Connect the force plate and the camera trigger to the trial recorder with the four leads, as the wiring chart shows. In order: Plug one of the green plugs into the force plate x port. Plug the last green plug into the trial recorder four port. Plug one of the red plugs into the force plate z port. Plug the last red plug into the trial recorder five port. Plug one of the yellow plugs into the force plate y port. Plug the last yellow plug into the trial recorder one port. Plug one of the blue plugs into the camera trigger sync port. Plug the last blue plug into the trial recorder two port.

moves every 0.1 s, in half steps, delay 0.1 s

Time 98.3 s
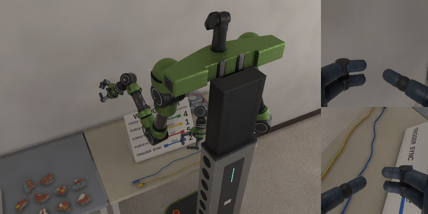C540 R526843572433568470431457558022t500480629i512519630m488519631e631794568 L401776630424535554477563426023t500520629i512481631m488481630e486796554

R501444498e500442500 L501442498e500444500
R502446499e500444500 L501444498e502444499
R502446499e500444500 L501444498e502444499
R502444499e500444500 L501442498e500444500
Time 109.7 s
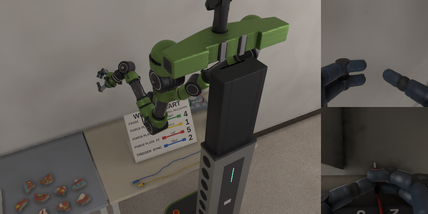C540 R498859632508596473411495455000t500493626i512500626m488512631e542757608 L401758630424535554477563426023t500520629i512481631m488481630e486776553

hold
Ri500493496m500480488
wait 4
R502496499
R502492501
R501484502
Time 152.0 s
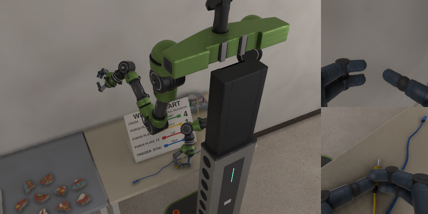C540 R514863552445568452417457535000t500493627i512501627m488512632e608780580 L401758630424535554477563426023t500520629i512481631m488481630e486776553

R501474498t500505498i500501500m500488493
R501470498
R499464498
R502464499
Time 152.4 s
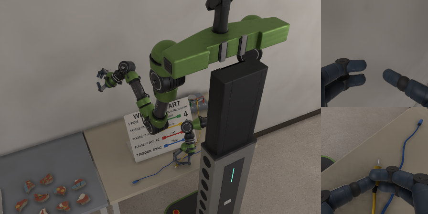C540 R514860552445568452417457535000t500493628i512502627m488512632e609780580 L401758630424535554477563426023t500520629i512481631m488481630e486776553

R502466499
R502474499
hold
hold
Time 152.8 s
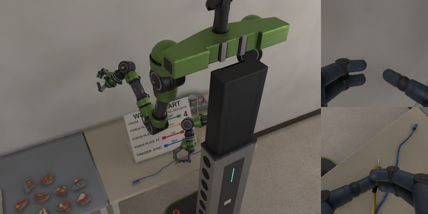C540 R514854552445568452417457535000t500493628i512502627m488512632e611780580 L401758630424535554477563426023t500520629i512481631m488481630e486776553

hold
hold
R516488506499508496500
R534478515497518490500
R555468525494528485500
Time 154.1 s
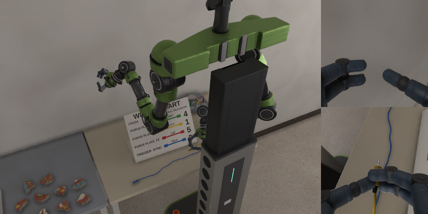C540 R538841566446580473434480572000t500493628i512500627m488512632e635773570 L401758630424535554477563426023t500520629i512481631m488481630e486776553

R565468545505544476500i500493495m500479485
R562470547505544476500m500478485
R558472548507544475500
R554474549508546477500
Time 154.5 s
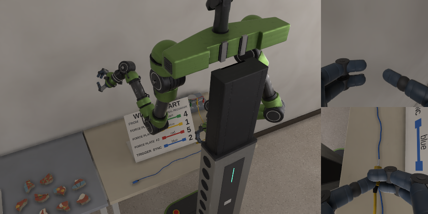C540 R549835575454588489453487587000t500493628i512499627m488512632e642767559 L401758630424535554477563426023t500520629i512481631m488481630e486776553

R552474549508546477500
R549474552510548478500t500514492i500494496m500479486
R545474554510548478500t500510495i500497498m500481488
R541474555511546480500t500506497i500499499m500484490
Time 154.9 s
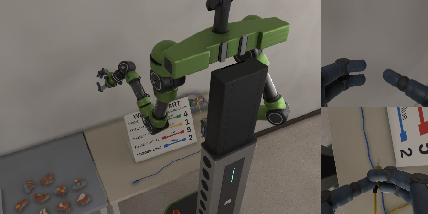C540 R557832584464593504475487596000t500494628i512500627m488512632e643764550 L401758630424535554477563426023t500520629i512481631m488481630e486776553

R537476556511546480500t500505498i500501500m500485491
R534476559511548482500
R533476561509548483500i500499499
R529476564510550485500
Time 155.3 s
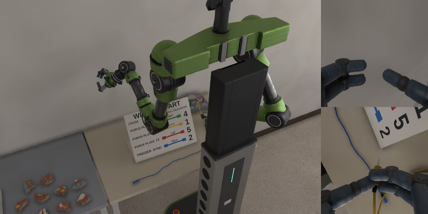C540 R563828593476596516499483599000t500493629i512501628m488512632e639763544 L401758630424535554477563426023t500520629i512481631m488481630e486776553

R526474567511550486500
R523476570511550486500
R518474574509550489500
R512476578510550491500
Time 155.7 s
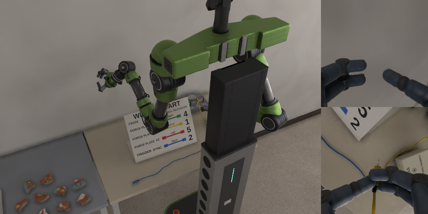C540 R566825603487596525521478595000t500493629i512501628m488512632e634764541 L401758630424535554477563426023t500520629i512481631m488481630e486776553

R507476581508550493500
R503476587509550495500
R497474590508550498500
R492474594504552501500
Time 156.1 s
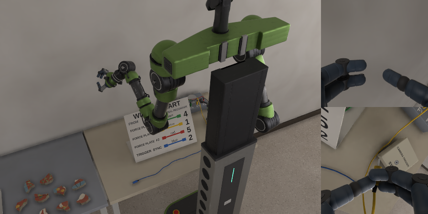C540 R567821617499595531545473585000t500493629i512501628m488512632e625768542 L401758630424535554477563426023t500520629i512481631m488481630e486776553

R485476598503552503500
R478476602500552506500
R470478603498550509500
R458480604493548512500
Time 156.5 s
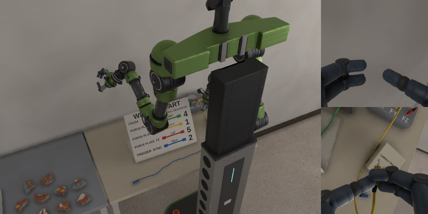C540 R565817633506595531568473569000t500493629i512501628m488512632e615774551 L401758630424535554477563426023t500520629i512481631m488481630e486776553

R446482601489548514500
R433482597484544517500
R418484591480542518500t500506497m500485490
R405486580475538522500t500508495i500497497m500484488
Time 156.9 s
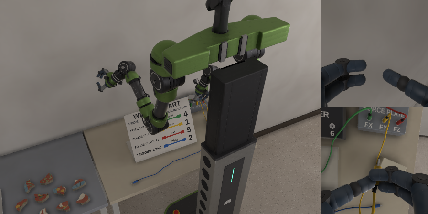C540 R554814650505598521586485548000t500493629i512501628m488512632e603780572 L401758630424535554477563426023t500520629i512481631m488481630e486776553

R391490568471534523500t500510494i500495497m500482487
R381492550466528525500t500512492i500494496m500481486
R372494531464524525500t500514490i500493495m500479484
R369496514459520524500t500515489i500492494m500478483
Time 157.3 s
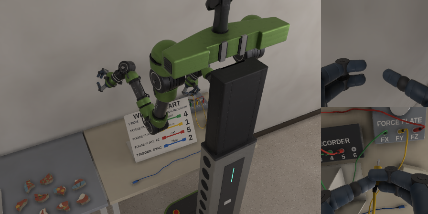C540 R536813659496600504594503533000t500493628i512500627m488512632e594780589 L401758630424535554477563426023t500520629i512481631m488481630e486776553

R366498498457518523500
R368502483456516519500m500477483
R371504471453514518500t500515490
R377508463453514518500
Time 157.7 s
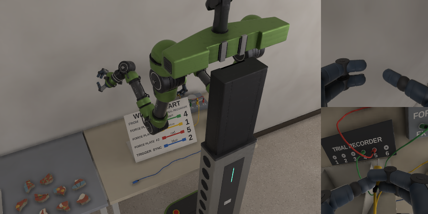C540 R517813658486598484596518523000t500493628i512499627m488512632e588778598 L401758630424535554477563426023t500520629i512481631m488481630e486776553

R383512455453514516500
R390518451454516514500
R395526449453516512500
R404536449453518510500
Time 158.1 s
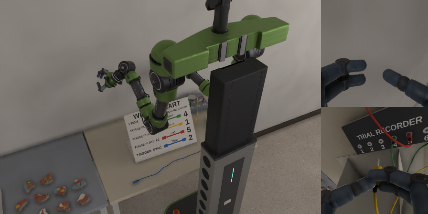C540 R498815651477589460595529509000t500493628i512499627m488512632e581775605 L401758630424535554477563426023t500520629i512481631m488481630e486776553

R413546453454522507500
R423558458457526502500
R435568465458530500500
R450574471463530496500
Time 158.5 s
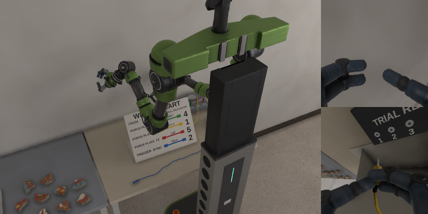C540 R483822644469576443594532490000t500493628i512499627m488512632e574773609 L401758630424535554477563426023t500520629i512481631m488481630e486776553

R467574479469530494500
R481566485477526494500
R491554490484522494500
R496534495491514496500
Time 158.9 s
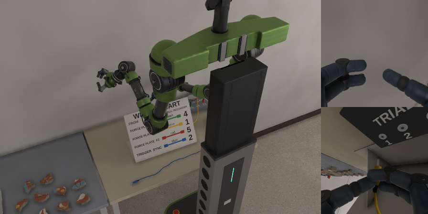C540 R477833641462566436592525471000t500493628i512499627m488512632e570770612 L401758630424535554477563426023t500520629i512481631m488481630e486776553

R499518496495508497500t500514491i500494495m500478483
Rt500510495i500496498m500480486
Rt500506498i500499499m500483488
Rt500505499i500500499m500484489
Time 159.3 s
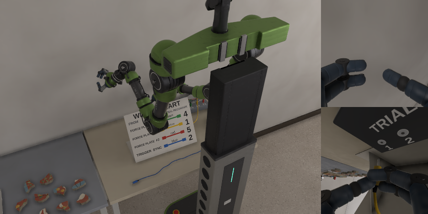C540 R477837640459564435591523466000t500493629i512499627m488512632e570770612 L401758630424535554477563426023t500520629i512481631m488481630e486776553

Ri500500499
hold
R504498499
R504496499
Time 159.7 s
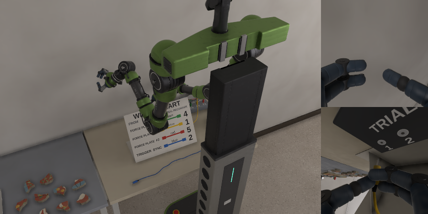C540 R477837640460565435591523466000t500493630i512501628m488511632e570770612 L401758630424535554477563426023t500520629i512481631m488481630e486776553

hold
R504496499
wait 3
R502506499
R502512499498498501500
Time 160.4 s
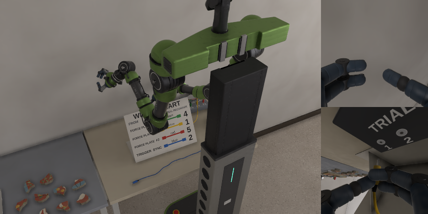C540 R477836640460565435591523466000t500493630i512501628m488511632e570770612 L401758630424535554477563426023t500520629i512481631m488481630e486776553

R502520501498498499500
R502522501498496499500
R502522501
R502520499
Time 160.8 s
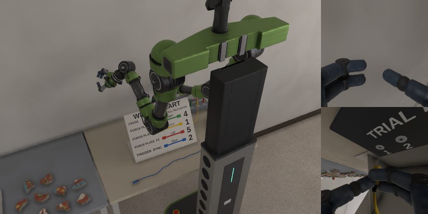C540 R477840641461564434592522467000t500493630i512501628m488511632e568769614 L401758630424535554477563426023t500520629i512481631m488481630e486776553

R502514499
R504510499500500500500
hold
hold
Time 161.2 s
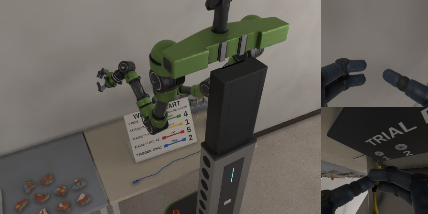C540 R477842641461564434592522467000t500493630i512501628m488511632e566767617 L401758630424535554477563426023t500520629i512481631m488481630e486776553

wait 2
R499500498
R499502496
R499504496
R501506496
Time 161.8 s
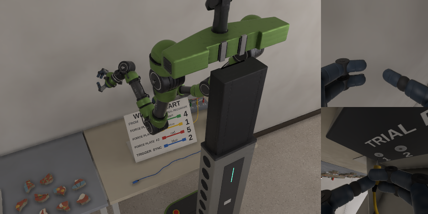C540 R477843641461564433592522467000t500493630i512501628m488511632e565766617 L401758630424535554477563426023t500520629i512481631m488481630e486776553

R501508498
R501510498
R501510498
R502508499
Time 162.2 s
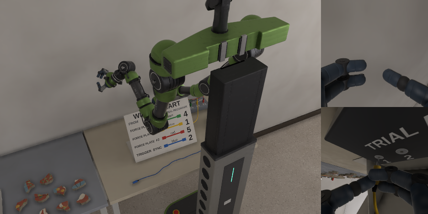C540 R477844640461564433592522467000t500493630i512501628m488511632e564765618 L401758630424535554477563426023t500520629i512481631m488481630e486776553

hold
hold
Rt500508495i500497498m500483488
Rt500510494i500496497m500482487
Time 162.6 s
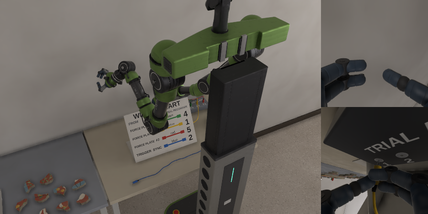C540 R477845641461564433592522467000t500493630i512501628m488511632e563764620 L401758630424535554477563426023t500520629i512481631m488481630e486776553

Rt500512492i500494496m500481486
Rt500514491i500493495m500479484
Rt500515489i500492494m500478483
R503500497t500516489m500477483
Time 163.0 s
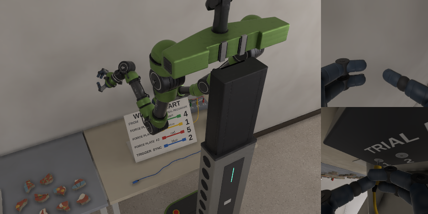C540 R477845641461564433592522467000t500493629i512499627m488512632e563764620 L401758630424535554477563426023t500520629i512481631m488481630e486776553

R503504497i500492494
hold
R503506497
R503506497
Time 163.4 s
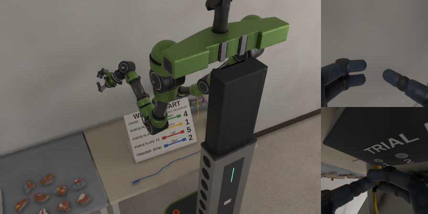C540 R477846641461564433592522467000t500493629i512499627m488512632e563764620 L401758630424535554477563426023t500520629i512481631m488481630e486776553

R503508497500500500500
hold
R503504497
R503506497
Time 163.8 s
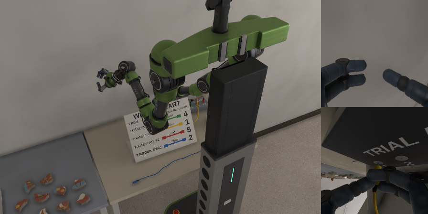C540 R477846640461563433592522467000t500493629i512499627m488512632e562763621 L401758630424535554477563426023t500520629i512481631m488481630e486776553

R503508497
R503510497
R503512495
R503512495500500500500
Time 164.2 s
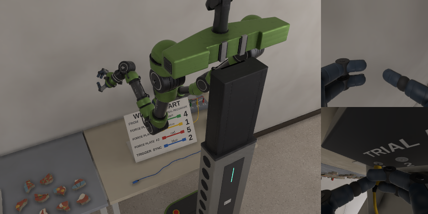C540 R477847641461563433592522467000t500493629i512499627m488512632e561762622 L401757630424535554477563426023t500520629i512481631m488481630e486776553

R503514495e470462534
R505514494e470462534
R505510496
hold
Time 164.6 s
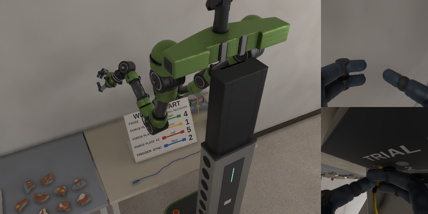C540 R477848640461563433592522467000t500493629i512498627m488512632e557757626 L401758630424535554477563426023t500520629i512481631m488481630e486776553

hold
hold
hold
R505504494t500512493i500495496m500481488e511514488
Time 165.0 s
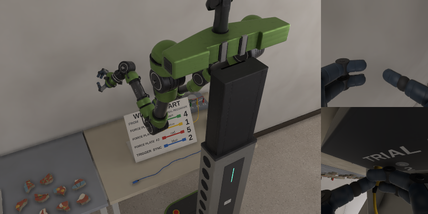C540 R477848641461563433592522467000t500493629i512498627m488512632e556755628 L401758630424535554477563426023t500520629i512481631m488481630e486776553

R505502494t500504498i500498499m500493497e519524480
R505498494t500499500i500501500m500501500
R505494494t500498500i500502500m500502500
R505490494t500496500i500503500m500504500
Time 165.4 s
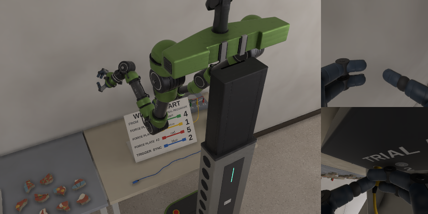C540 R477848641461563433592522467000t500492629i512499628m488512632e558758625 L401758630424535554477563426023t500520629i512481631m488481630e486776553

R505486496t500495500i500504500m500504500
R506484500t500489500i500514501m500509499
R509482508t500490501i500516503m500505499
R513478517i500514503m500502499
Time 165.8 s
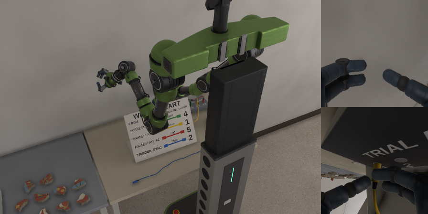C540 R477847641461563433592522467012t500484629i512508628m488519632e562762621 L401758630424535554477563426023t500520629i512481631m488481630e486776553

R518468526
R522452533m500499499
R525440536502498499500
R523440529509492504500
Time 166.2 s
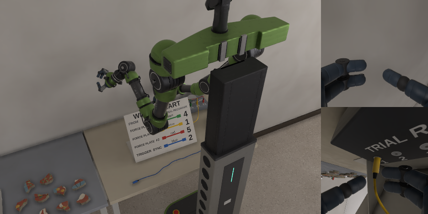C540 R480840646461563433592522467022t500480630i512518631m488519631e566766619 L401758630424535554477563426023t500520629i512481631m488481630e486776553

R517448516516484506500
R512454507526476509500
R510454505534470511500
R512450505541464513500
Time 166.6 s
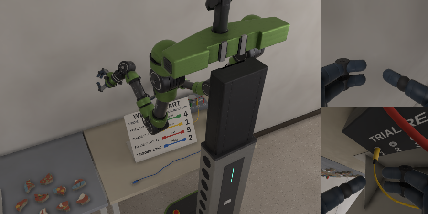C540 R482833648465570437594529480022t500480630i512518631m488519631e569768617 L401758630424535554477563426023t500520629i512481631m488481630e486776553

R516444506548460515500
R524440505555456515500
R532434509561452515500
R541432513569448513500
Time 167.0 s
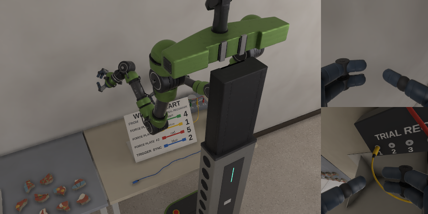C540 R486824650472583453592538511022t500479630i512518631m488519631e572771612 L401758630424535554477563426023t500520629i512481631m488481630e486776553

R551432518576446511500
R561438522580444510500
R570442525583446507500
R579448527585446504500
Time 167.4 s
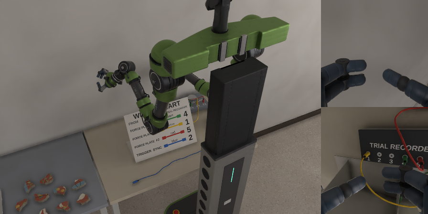C540 R494814654475596484580529552022t500479630i512518631m488519631e577774606 L401758630424535554477563426023t500520629i512481631m488481630e486776553

R586456529584446502500
R592462529583444499500
R596470530584444494500
R600476527583444490500
